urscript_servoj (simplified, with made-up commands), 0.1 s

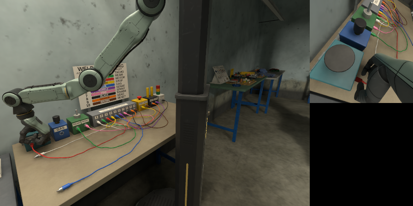R joints -30 37 49 -6 -92 155, 639 285 43, 31 37 -88, -49 -73 -48, 13, tips 21 33 129, 23 77 130, 8 54 79, -13 50 71. Torso joints 774. Base. Camera -198 664 458, 36 -88 -30, -93 -37 -3
servoj([-0.5151, 0.6402, 0.8577, -0.1032, -1.6070, 2.7105])
rq_move(226)
set_thumb([0.021, 0.033, 0.129])
set_index([0.023, 0.077, 0.130])
set_middle([0.008, 0.054, 0.079])
set_ring([-0.013, 0.050, 0.071])
set_torso([0.774])
set_base([0.000, 0.000, 0.0000])

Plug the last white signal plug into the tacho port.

servoj([-0.5447, 0.5786, 0.9810, -0.1847, -1.6643, 2.5930])
rq_move(229)
set_thumb([0.022, 0.034, 0.128])
set_index([0.023, 0.078, 0.130])
set_middle([0.008, 0.053, 0.087])
set_ring([-0.013, 0.048, 0.078])
set_base([0.000, 0.000, -0.0006])
